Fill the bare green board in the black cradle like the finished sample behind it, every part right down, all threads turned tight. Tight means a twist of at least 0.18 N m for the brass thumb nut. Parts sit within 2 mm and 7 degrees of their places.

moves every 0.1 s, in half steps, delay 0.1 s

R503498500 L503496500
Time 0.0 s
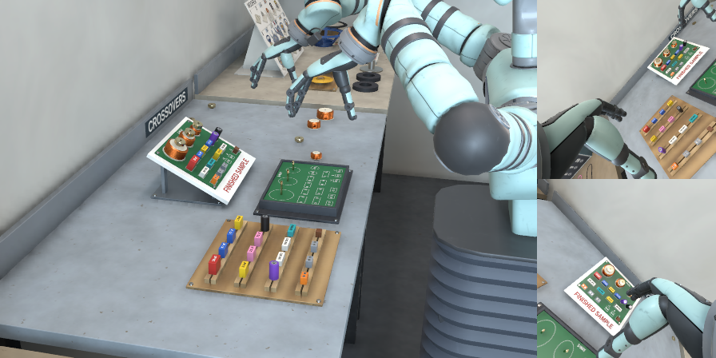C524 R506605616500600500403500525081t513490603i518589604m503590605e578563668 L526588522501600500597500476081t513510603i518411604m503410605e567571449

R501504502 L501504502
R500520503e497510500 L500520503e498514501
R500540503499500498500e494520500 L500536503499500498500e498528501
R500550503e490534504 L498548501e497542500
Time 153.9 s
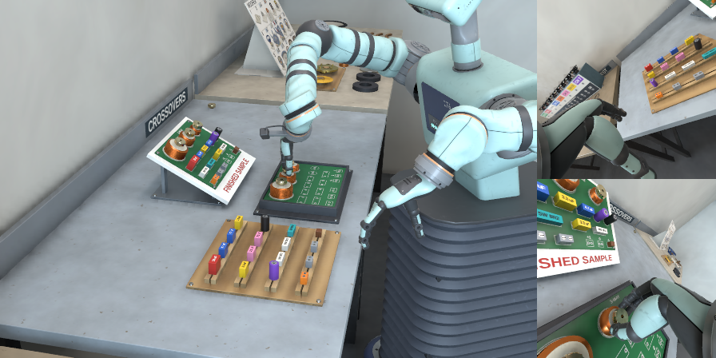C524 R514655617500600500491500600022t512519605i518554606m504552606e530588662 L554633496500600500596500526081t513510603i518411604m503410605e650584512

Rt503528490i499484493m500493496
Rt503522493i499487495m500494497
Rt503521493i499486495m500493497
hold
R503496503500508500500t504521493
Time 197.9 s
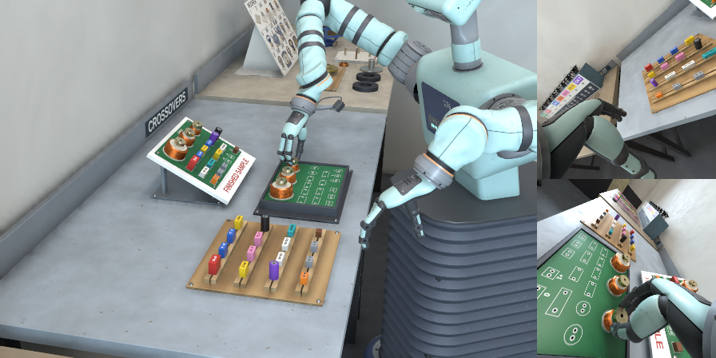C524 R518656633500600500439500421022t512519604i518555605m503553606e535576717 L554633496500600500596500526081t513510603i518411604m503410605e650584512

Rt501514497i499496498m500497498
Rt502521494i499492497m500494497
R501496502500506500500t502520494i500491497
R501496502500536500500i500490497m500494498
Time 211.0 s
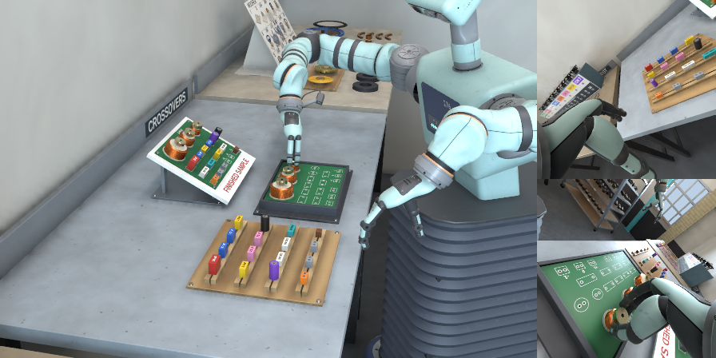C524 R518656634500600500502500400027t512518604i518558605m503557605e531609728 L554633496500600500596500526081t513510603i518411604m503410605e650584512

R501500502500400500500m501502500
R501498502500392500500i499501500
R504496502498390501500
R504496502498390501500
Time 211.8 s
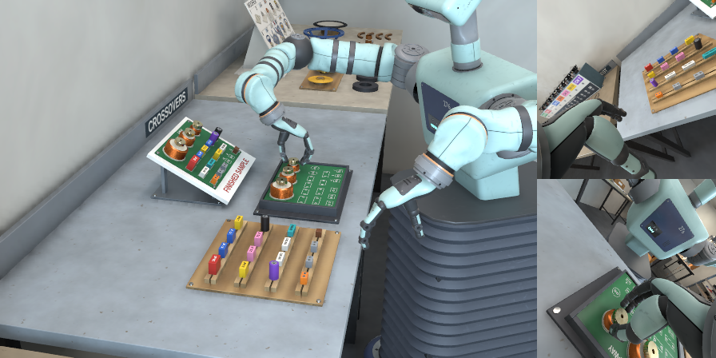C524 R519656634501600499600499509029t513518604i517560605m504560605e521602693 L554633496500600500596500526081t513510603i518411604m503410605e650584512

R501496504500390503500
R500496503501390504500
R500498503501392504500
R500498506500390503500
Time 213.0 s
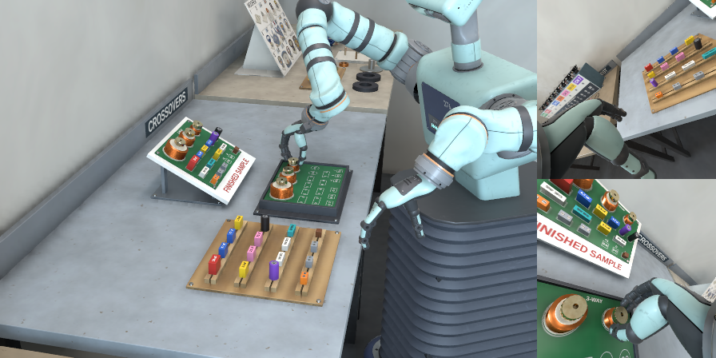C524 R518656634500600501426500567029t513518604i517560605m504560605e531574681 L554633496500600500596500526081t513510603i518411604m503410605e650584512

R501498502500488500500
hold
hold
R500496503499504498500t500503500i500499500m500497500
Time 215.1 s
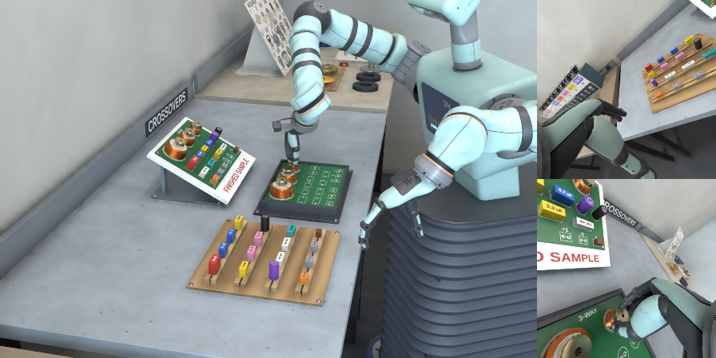C524 R518656634500600500490500599018t512523604i518554605m504553605e528581675 L554633496500600500596500526081t513510603i518411604m503410605e650584512

R504496502500552500500m500494498
R501496502500548500500
R501498502500530500500t502512497i499493498
Rt502511497
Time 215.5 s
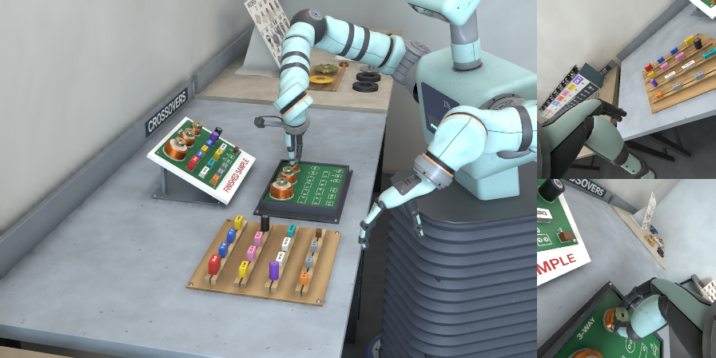C524 R518656634501600500524500597018t512523604i518554605m503554605e527584675 L554633496500600500596500526081t513510603i518411604m503410605e650584512

Rt502513496i499492498m500493497
Rt502515496i499491498m500492497
Rt502512497i499493498m500494498
R503496503498504501500t501504499i500497499m501498499
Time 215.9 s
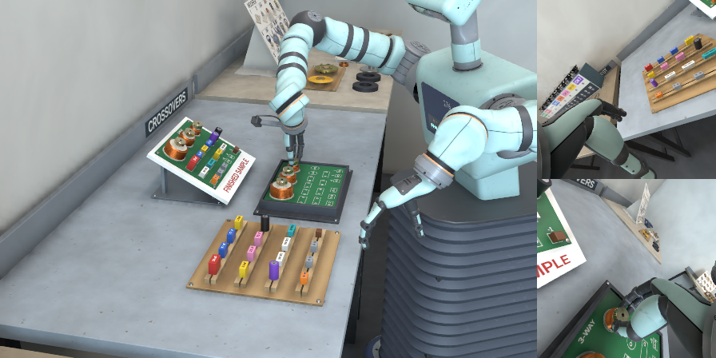C524 R518656634500600500528500596018t512523604i518554605m503553605e527585675 L554633496500600500596500526081t513510603i518411604m503410605e650584512

R503496503498506501500t500499500i500501500m501501500
R503498503500504500500t500498500m500502500
Rt500498500i500502500m500502500
Rt500498500i500503500m500502500
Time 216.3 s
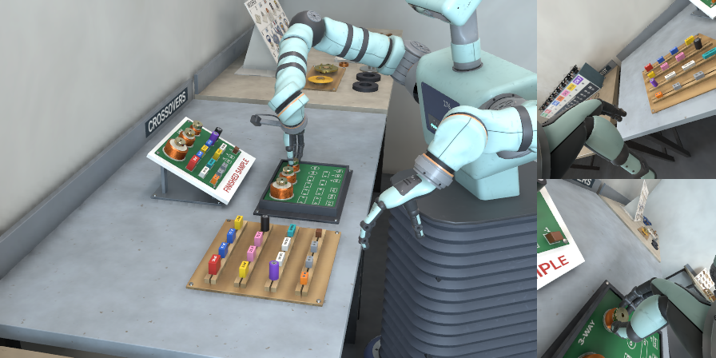C524 R518656634500600500531500595022t512521604i518556605m503555606e527585676 L554633496500600500596500526081t513510603i518411604m503410605e650584512

R503498503500496500500t500497500i500504500m500503500
R501496504500476500500t500498500i500503500
R501496504500454500500i500501500m500504500
R503496503500442500500
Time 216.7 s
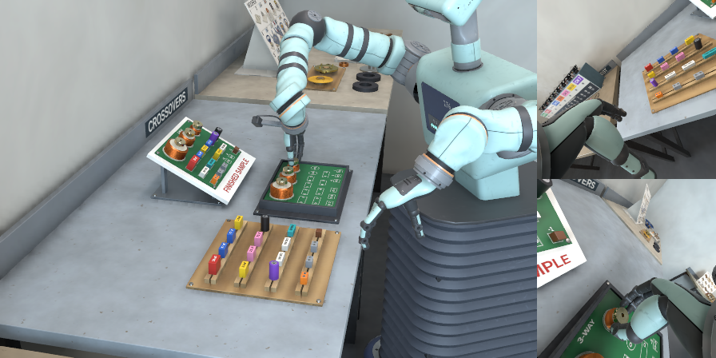C524 R518656634500600500523500597027t512519604i518559605m503558606e527584676 L554633496500600500596500526081t513510603i518411604m503410605e650584512

R501498502500444500500
R501496502498468501500i500501500
R501496504498490501500
R500498503
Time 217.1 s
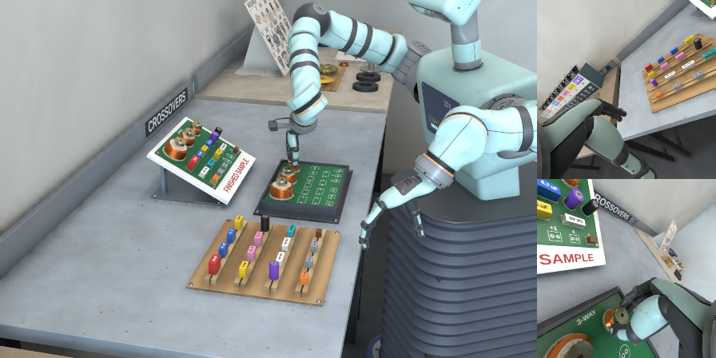C524 R518656634500600500487500599029t512519604i518559605m503561606e529580675 L555633496500600500596500526081t513510603i518411604m503410605e650584512

R501498502
hold
R503496503500500500500
R501498502500502500500t501504500i500496500m500494499
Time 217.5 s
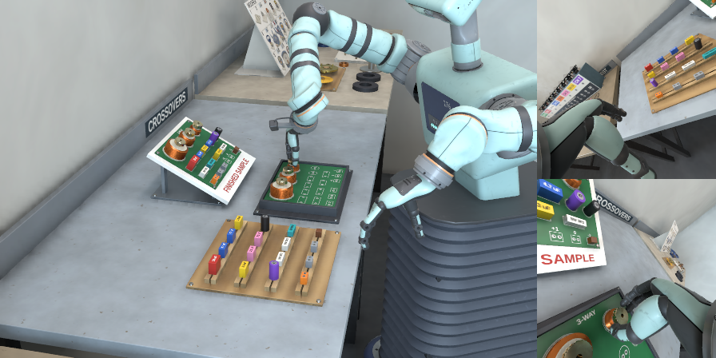C524 R518656634500600500487500599029t512519604i518560605m503561606e529580675 L554633496500600500596500526081t513510603i518411604m503410605e650584512

R500498503500504500500
R500498503500504500500i500496500m500494500
Rt500499500i500495500m500495500
Rm500496500
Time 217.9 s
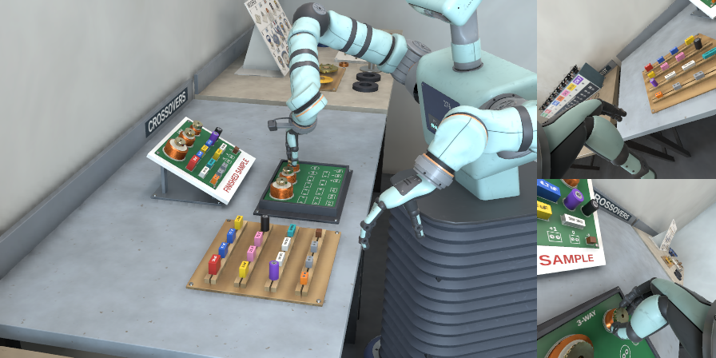C524 R518656634500600500489500599022t512521604i518556605m503554605e529580675 L554633496500600500596500526081t513510603i518411604m503410605e650584512

R500496503i500495500m500499500
Rt501506499i499497499m500498499
Rt502517496i499491497m500495498
Rt503527491i499485494m501491496
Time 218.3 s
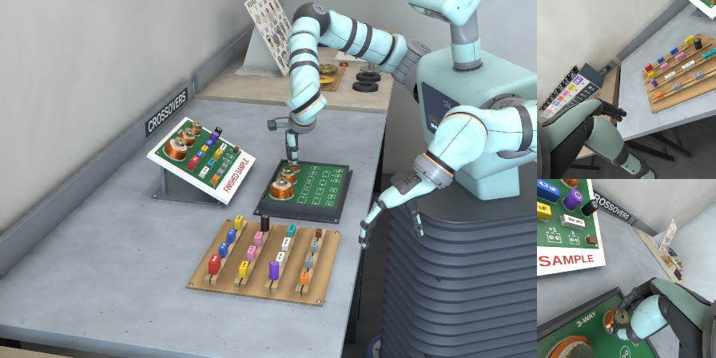C524 R518656634500600500489500599020t512521604i518553605m503553605e529580675 L554633496500600500596500526081t513510603i518411604m503410605e650584512

Rt503528490i499483493m501490496
Rt503528489i499482492m501488495
hold
R503498503500508500500i499482493
R503498503500522500500
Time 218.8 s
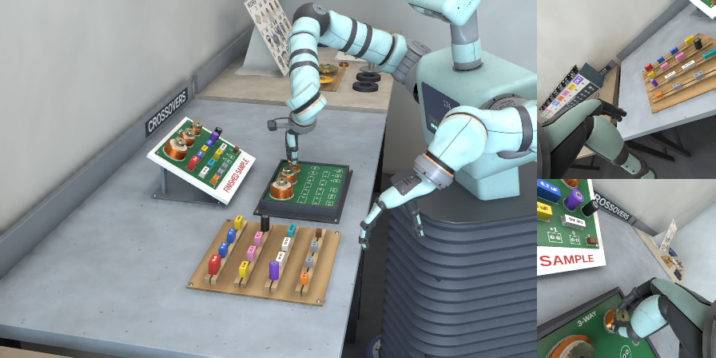C524 R518656634500600500490500599017t512523604i518552605m504553605e529580675 L554633496500600500596500526081t513510603i518411604m503410605e650584512

R501498502500530500500
R501498502500532500500
R503498503500530500500
R503498503500526500500t506528489i497484493
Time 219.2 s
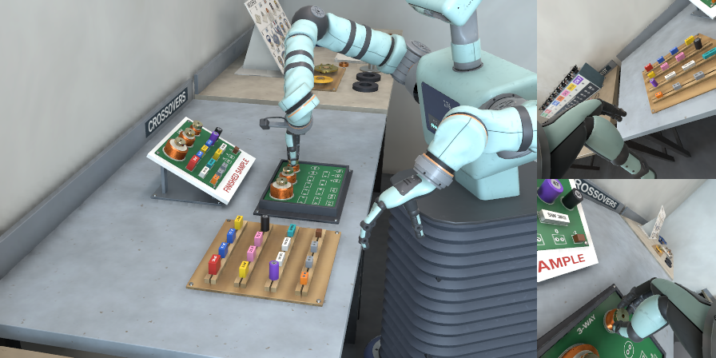C524 R517656634500600501511499599017t510523604i520551605m504553605e528583675 L554633496500600500596500526081t513510603i518411604m503410605e650584512

R503498503500524500500
R503498503498522501500
R504498502498520501500
R503498500500520500500t507528489
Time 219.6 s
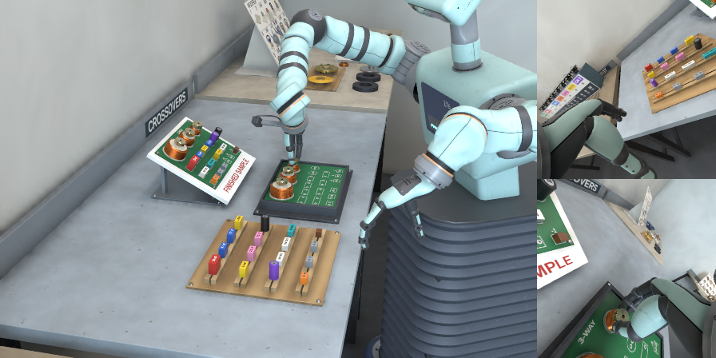C524 R517656634500600500527500596017t511523604i518552605m504553605e527584676 L554633496500600500596500526081t513510603i518411604m503410605e650584512

R503498500500520500500
R503498500500520500500
R503498500500520500500
R503498500500520500500e492520507
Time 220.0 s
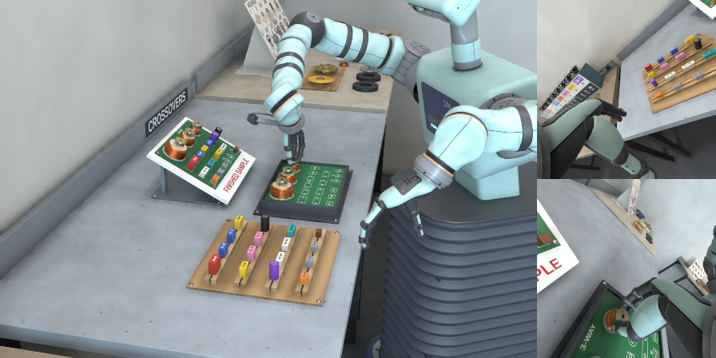C524 R518656634500600500541500591017t512523604i518552605m504553605e526586676 L554633496500600500596500526081t513510603i518411604m503410605e650584512

R503498500499514498500
hold
R504498499498502501500t501526489
hold
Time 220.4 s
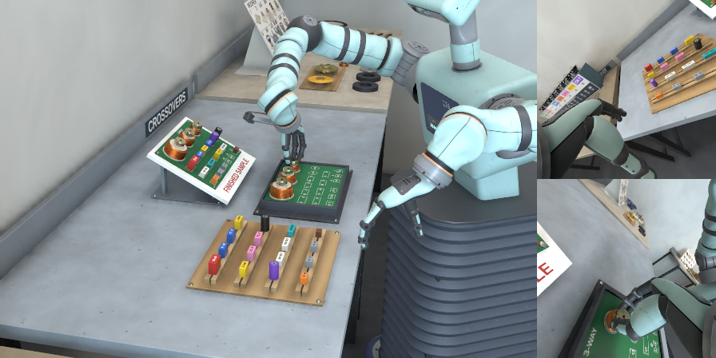C524 R517656634500600500550500586016t516524604i518552605m504553605e525589678 L554633496500600500596500526081t513510603i518411604m503410605e650584512

R504498499500500500500
R504498499500504500500
R504498499500512500500
R506498500500516500500t499526489m500487494
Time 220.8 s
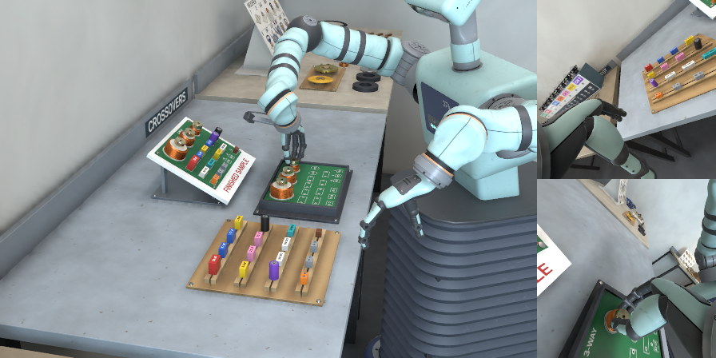C524 R517656634500600500552500586016t515524604i518552605m504553605e525589678 L554633496500600500596500526081t513510603i518411604m503410605e650584512

R506496500500518500500
R506496500500518500500
R507496499498518501500
R507496499498514501500
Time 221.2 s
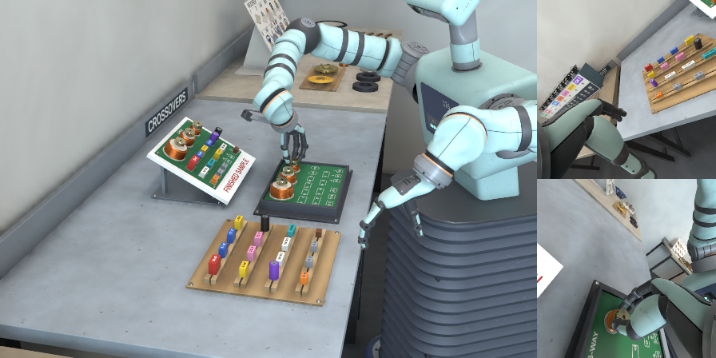C524 R517656634500600501564500577016t514524604i518551605m502554605e524591680 L554633496500600500596500526081t513510603i518411604m503410605e650584512

hold
hold
R507496499499508498500
R507496499499516498500
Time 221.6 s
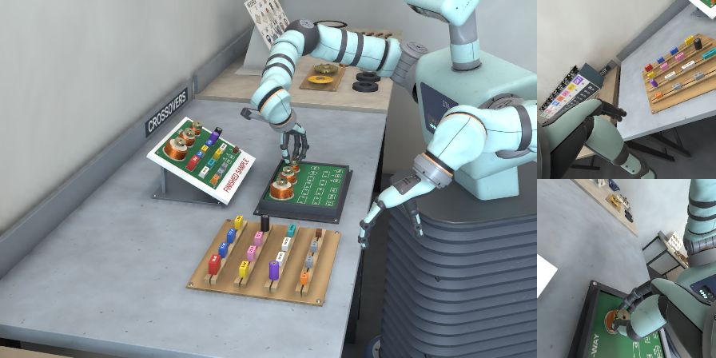C524 R517656634500600500567500574016t513524604i518551605m502553605e524592681 L554633496500600500596500526081t513510603i518411604m503410605e650584512

R507496499500518500500
R507496499500518500500
R507496496500518500500t501527488i499486494
R507496496500516500500
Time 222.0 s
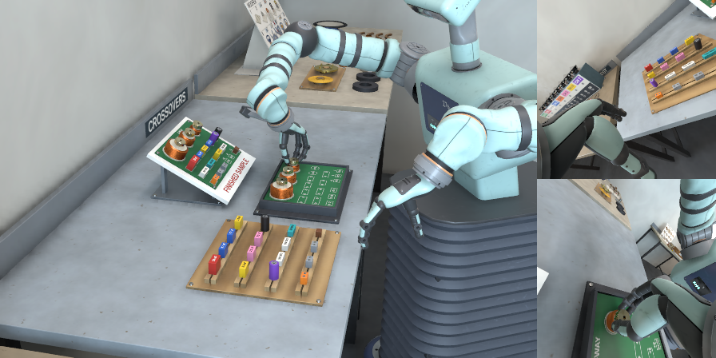C524 R517656635500600500576500565016t512524604i517551604m502553605e523593683 L554633496500600500596500526081t513510603i518411604m503410605e650584512

hold
hold
R507496496
hold
R506496498t502521493i500490496m501490496
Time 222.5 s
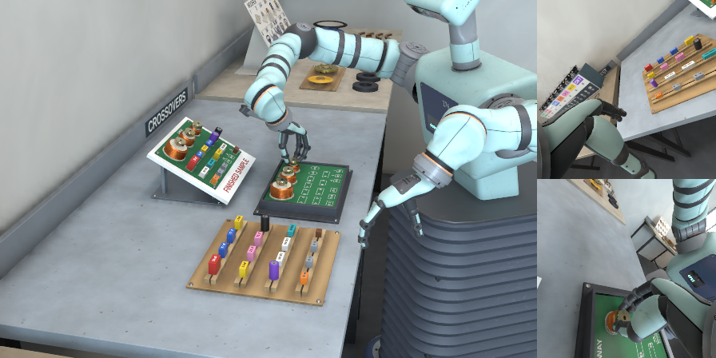C524 R517656635500600501580500560016t511523604i517550604m502554605e523594684 L554633496500600500596500526081t513510603i518411604m503410605e650584512

R503496500500498500500t500507498i500496499m501496499
R500496506500496500500t500499500i500501500m500501500
R497496508t500499500i499502500m500501500
R497498508t501499500i499502500m500502500
R497498508t501498500i500503500m500502500
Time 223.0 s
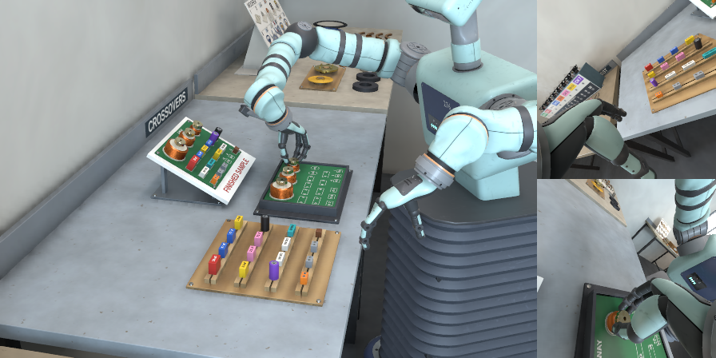C524 R517656635500600501579499561020t510521604i517552604m502555606e523594684 L555633496500600500596500526081t513510603i518411604m503410605e650584512

Rt501495500i500506501m500506500
Rt501492500i501511501m500510499
Rm501508499
Rt501496500i500507500
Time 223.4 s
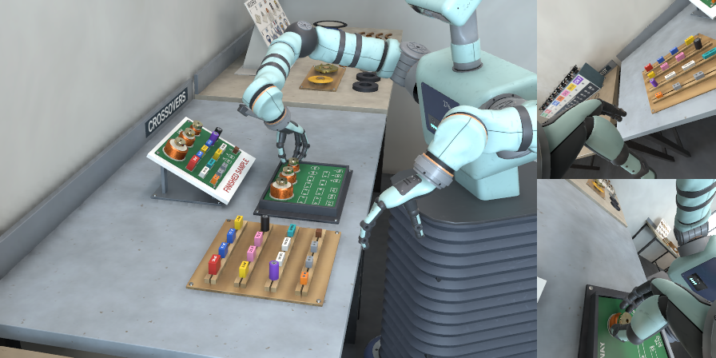C524 R516656636500600501579499561033t511516604i517560605m502563605e523594685 L554633496500600500597500526081t513510603i518411604m503410605e650584512

Rm501501500
R504498499i500502500
R509498495
R510498494
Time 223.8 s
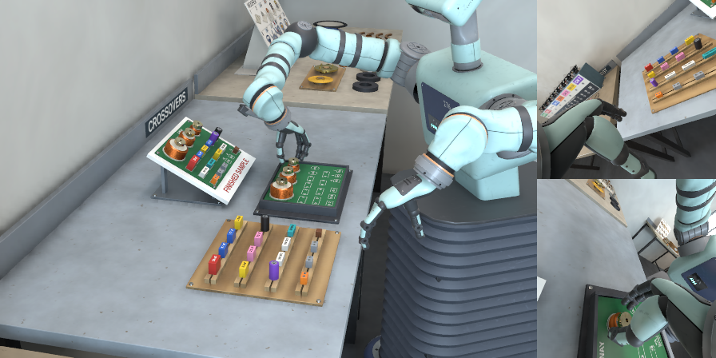C524 R517656636500600501579499561039t512513604i517564605m504565605e523594684 L554633496500600500596500526081t513510603i518411604m503410605e650584512

R509498495
R506496498
hold
hold
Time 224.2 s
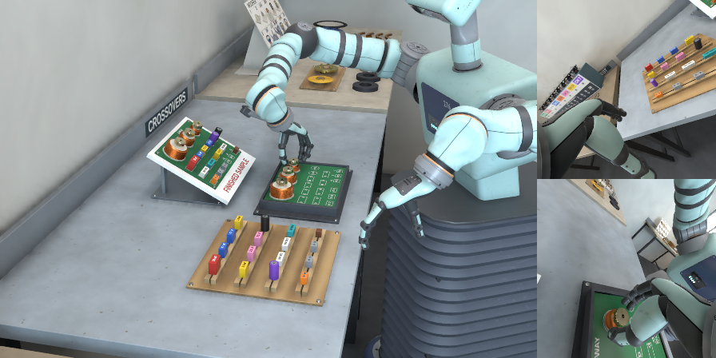C524 R518656634500600501579499561039t512513604i518565605m504565605e523594683 L554633496500600500596500526081t513510603i518411604m503410605e650584512

hold
R504498502498470501500t501501500i500499500
R504498502498446501500t501509499i500494499m500497499
R503496500500460500500t500502500i500498500m500498500
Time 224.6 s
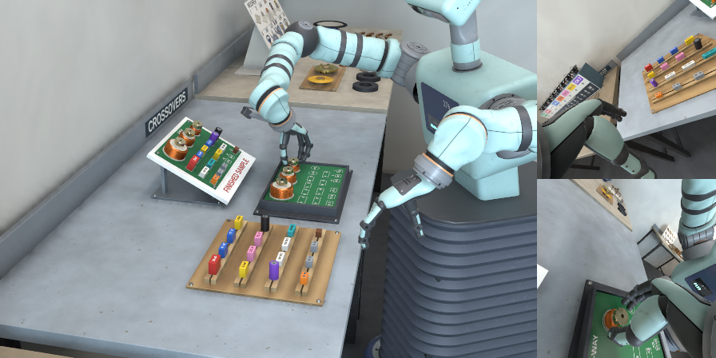C524 R518656634500600500569500572039t512514604i518565605m504565605e523593682 L554633496500600500596500526081t513510603i518411604m503410605e650584512

Rt501507500i500496500m500497500
Rt501514497i500490498m500494499
Rt500501500i500498500m500499500
Rt500496501i500499501m500499501
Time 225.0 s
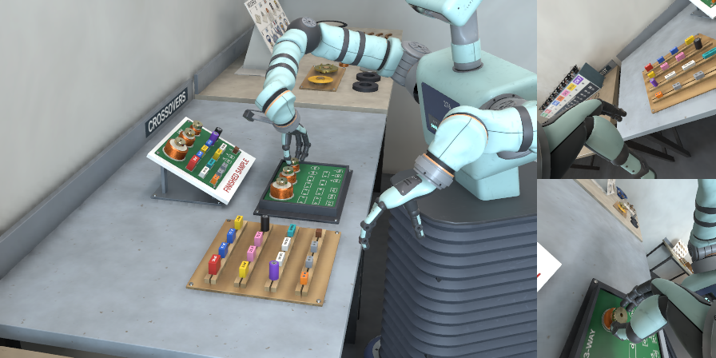C524 R518656634500600500560500580024t513522603i518557604m504561604e524590679 L554633496500600500596500526081t513510603i518411604m503410605e650584512

R503496503500504500500i500503501m500497501
R503496503500506500500
Rt500499500m500495500
Rm500495500
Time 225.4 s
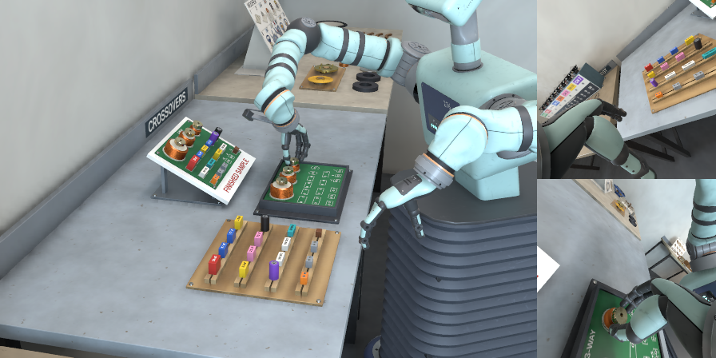C524 R518656634500600500562500578029t513517605i518559605m504558605e524590680 L554633496500600500596500526081t513510603i518411604m503410605e650584512

Rm500495500
Rm500495500
Rm500494500
Rt500511498i500493498m500497498
Rt501521494i500486496m500494496
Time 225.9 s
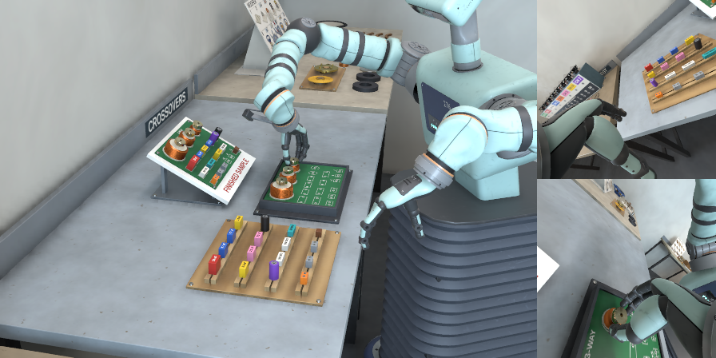C524 R518656634500600500562500578026t513518604i518559605m504553606e524590680 L554633496500600500596500526081t513510603i518411604m503410605e650584512

Rt503529490i499481494m500491495
Rt502518494i499490497m500493496
Rt502517495m500492497
Ri500489497
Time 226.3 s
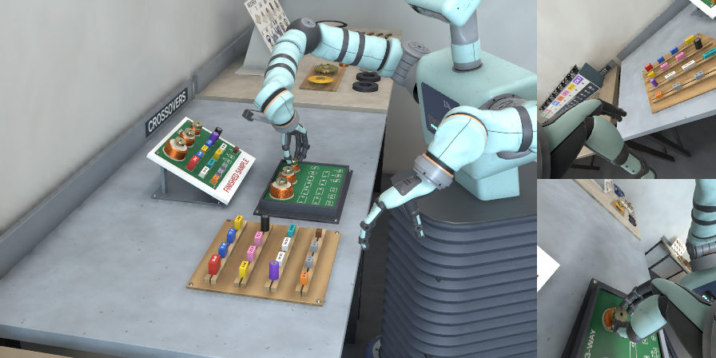C524 R518656634500600500562500578017t513523604i517555604m503551604e524590680 L554633496500600500596500526081t513510603i518411604m503410605e650584512

Rm501493498
Rm501494498
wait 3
R500498503500508500500
R500498503500514500500
R501498504498516501500
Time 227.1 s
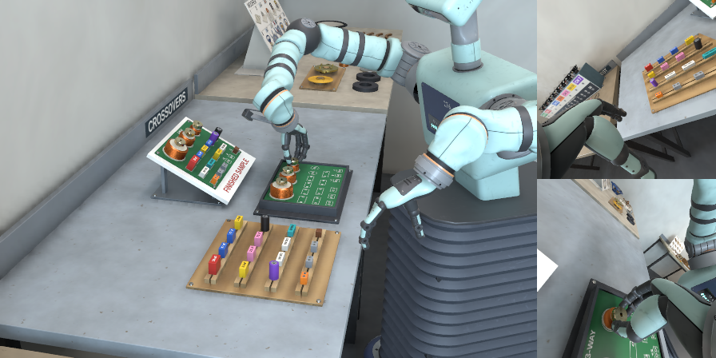C524 R518656634500600501565499576017t512523604i518554605m503551605e524591680 L554633496500600500596500526081t513510603i518411604m503410605e650584512

R501498504498516501500
R501498502500516500500
R501498502500516500500t504520493i499488496m501493497
R503498503500516500500t505523492i499486495m501492497
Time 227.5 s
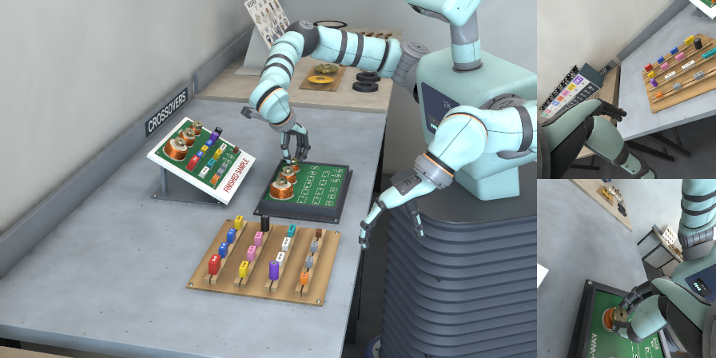C524 R518656634500600500574500567017t511523604i518554605m503551605e524592682 L554633496500600500596500526081t513510603i518411604m503410605e650584512

R503498503500516500500t506525490i499484494m501491496
hold
Rt508525490i498485494
hold
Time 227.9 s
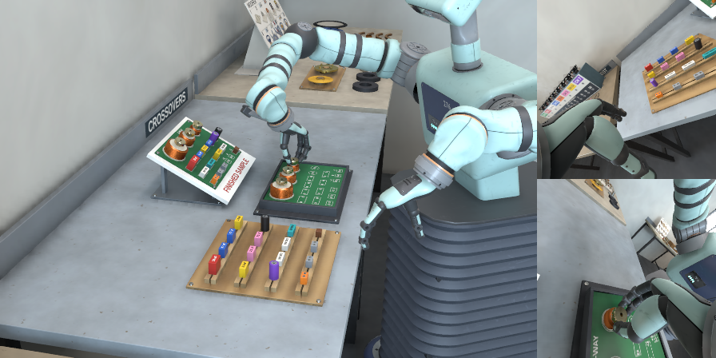C524 R518656634500600501579500561016t510524603i519553604m504552605e523594683 L554633496500600500596500526081t513510603i518411604m503410605e650584512

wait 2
R501498504500508500500
R501498504500516500500t509525490
R501498504498520501500
R500498506498520501500
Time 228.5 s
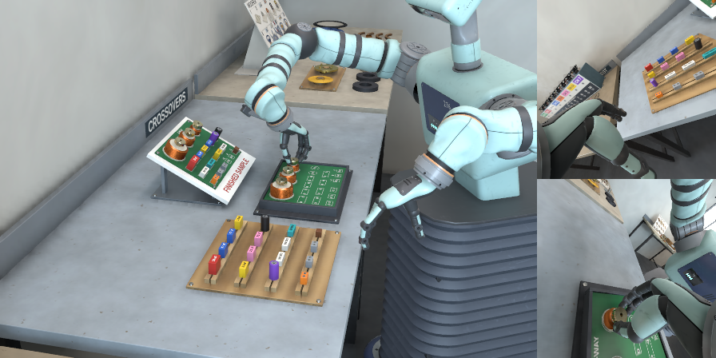C524 R518656634500600501582499557016t510523603i518553604m504552605e523595684 L554633496500600500596500526081t513510603i518411604m503410605e650584512

R500498506500518500500t511526490
R500498506500516500500
R501498504500512500500
Rt513526489
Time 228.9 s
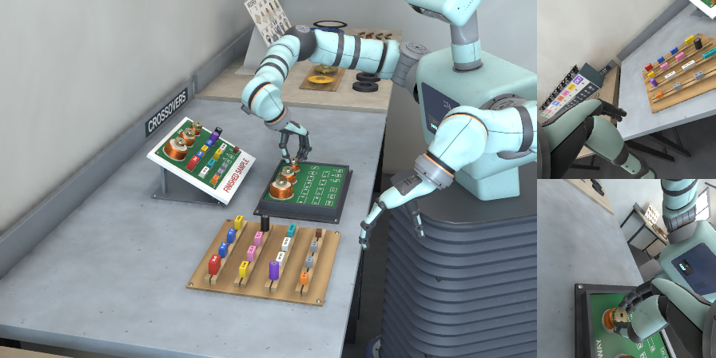C524 R518656634500600501589500545016t509523603i518553604m504552605e522597687 L554633496500600500596500526081t513510603i518411604m503410605e650584512

hold
hold
R500498506498508501500
R500498506498516501500t514526489
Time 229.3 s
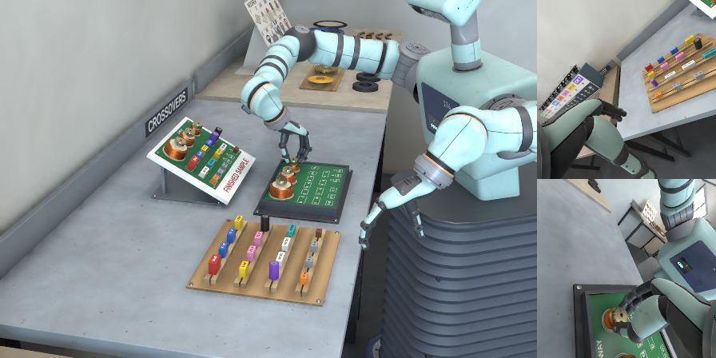C524 R518656634500600501590500544017t509523604i518553604m504552605e522597687 L554633496500600500596500526081t513510603i518411604m503410605e650584512

R500498506500520500500
R501498504500520500500
R501498502500518500500t502524490m500489495
R502498499500516500500t492517493i499487495m500488495
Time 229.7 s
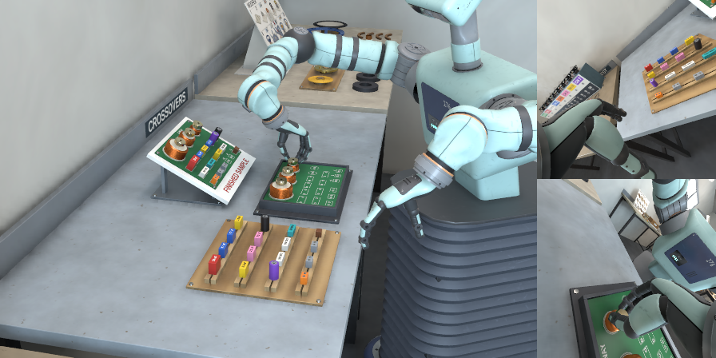C524 R518656635500600500595500530000t525540598i518549603m504551605e522600691 L554633496500600500597500526081t513510603i518411604m503410605e650584512

R499498498498510501500t491506498i499487495m500488496
Rt492504499
R496498498t493505499i500486495m500488496
Rt493506498
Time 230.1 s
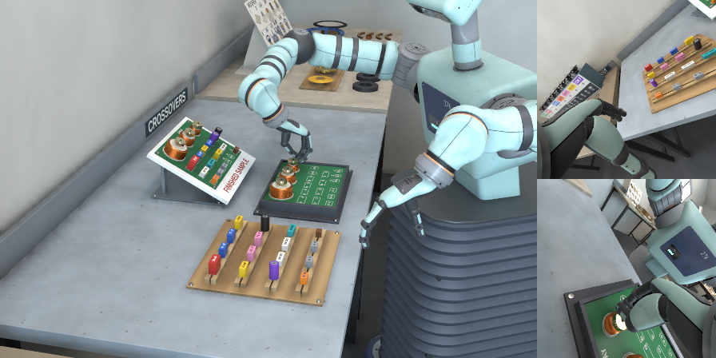C524 R519656635500600500597500525000t523545596i517548603m503549605e522600692 L555633496500600500596500526081t513510603i518411604m503410605e650584512

Rt496506498m501488495
R495500504500498500500t495498502i499493497m501495497
R496500511500494500500t492481506i500507500m500507499
R496498514t491471506i500517501m501517500
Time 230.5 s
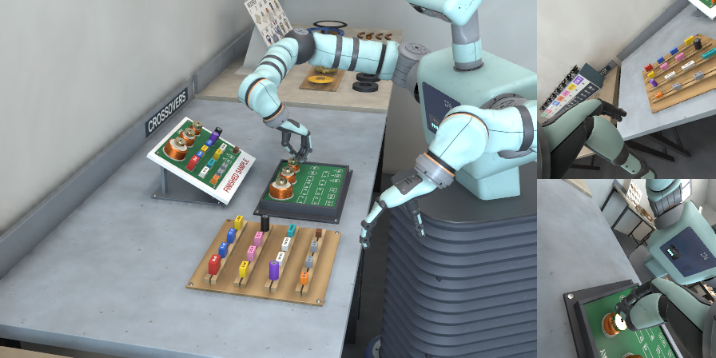C524 R519656635501600500597499526000t523543598i518547604m503548605e522600693 L555633496500600500596500526081t513510603i518411604m503410605e650584511

R498498513t490471506i500518502m500515500
Rt489471504m501512500
Rt493484501
Rt498495500m501502500
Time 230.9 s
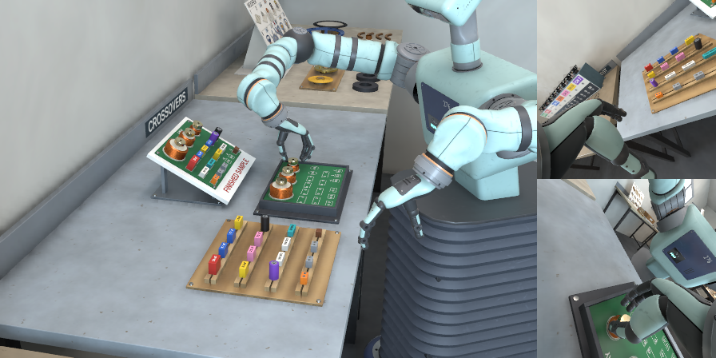C524 R518656637500600500596500527038t513514604i518564605m503564605e522600694 L554633496500600500596500526081t513510603i518411604m503410605e650584512

R503496503t501501501
Rt501503500
hold
R500498497
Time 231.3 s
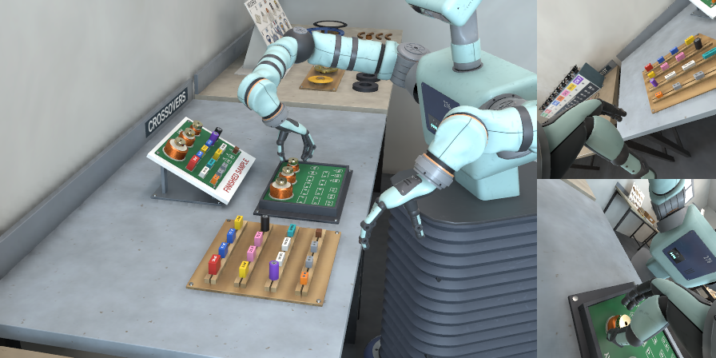C524 R518656637500600500596500527041t512512605i517565606m504566605e522599694 L554633496500600500596500526081t513510603i518411604m503410605e650584512

R501498492
R502498490
R501498492
hold
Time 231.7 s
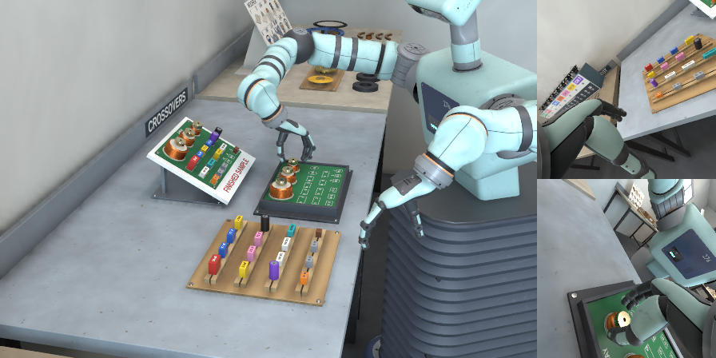C524 R518656635500600501596500527040t512513604i517565606m504565605e522600691 L554633496500600500596500526081t513510603i518411604m503410605e650584512

hold
R501496502
hold
R503498503498496501500t500503500i500497500m500497500
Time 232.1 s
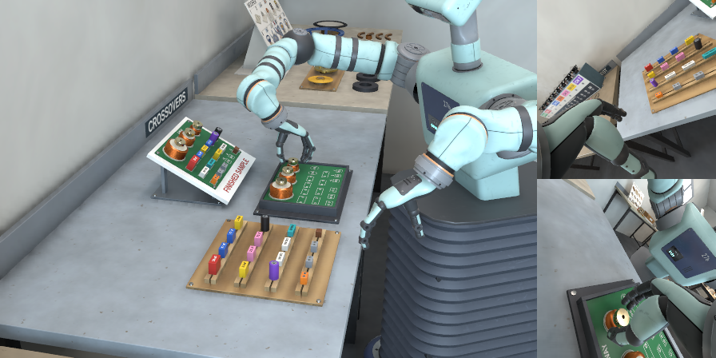C524 R518656634500600500596500527040t512513604i517565606m504565605e522600691 L554633496500600500596500526081t513510603i518411604m503410605e650584512

R503498503498472501500t500504500m500499500
R501496502500446500500t501513498i500491498m500496499
R500496500500436500500t500501500i500498500m500499500
R501496502500438500500t501509499i500493499m500496500
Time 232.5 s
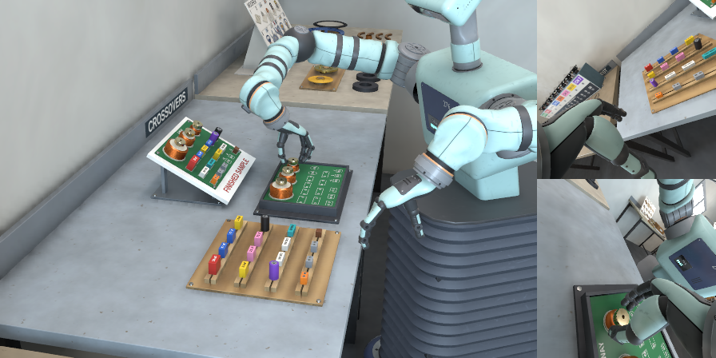C524 R518656634500600500588500547033t513517604i517562605m504564605e522597687 L554633496500600500596500526081t513510603i518411604m503410605e650584512

R503496503500462500500t500495501i500503501m500500501
hold
R503498503500498500500
hold
